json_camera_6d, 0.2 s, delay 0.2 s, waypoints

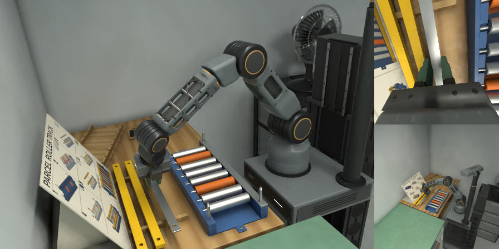R -105 165 976, -6 70 71, 94 -21 29, 21. Base. Camera 616, -8 -91 -42
{"arm": {"position": [-0.105, 0.165, 0.976], "rotation": [-0.348, -0.682, 0.643, 0.935, -0.209, 0.285], "gripper": 0.021}, "base": [0.000, 0.000, 0.000]}

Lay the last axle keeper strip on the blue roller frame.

{"arm": {"position": [-0.084, 0.118, 0.964], "rotation": [-0.351, -0.682, 0.642, 0.935, -0.216, 0.282], "gripper": 0.000}, "base": [0.000, 0.000, -0.001]}
